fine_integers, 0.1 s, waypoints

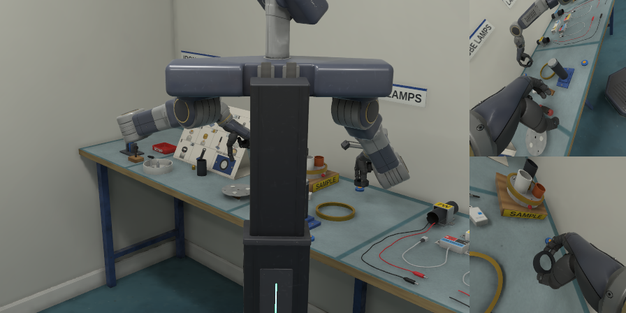R 637 -350 88, 0 -1 -100, 100 4 0, 47, tips 15 16 124, 24 78 125, 6 78 125, -10 41 57, -22 41 52. L 479 97 229, 0 0 -100, -8 100 0, 52, tips 15 -13 124, 24 -81 125, 6 -80 125, -10 -40 66, -21 -39 60. Base. Camera -1422 55 858, 95 3 -31, 3 -100 0
63723,-34985,8823,21759,22582,-39,4715,1517,1561,12427,2410,7756,12542,575,7796,12517,-977,4144,5708,-2166,4127,5177,47876,9749,22880,1283,-31361,-26,5232,1548,-1315,12413,2374,-8064,12516,629,-8030,12503,-996,-4008,6597,-2123,-3930,5976,0,0,0

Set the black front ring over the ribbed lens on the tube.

53773,-22227,17189,20199,24122,58,3299,1715,4469,11723,2265,6343,12320,539,6231,12112,-978,4211,5583,-2132,4134,5163,47862,9796,22869,1231,-31328,-53,5213,1529,-1297,12411,2370,-8004,12518,627,-8017,12503,-1003,-4092,6563,-2054,-3857,5920,-21,-22,-2
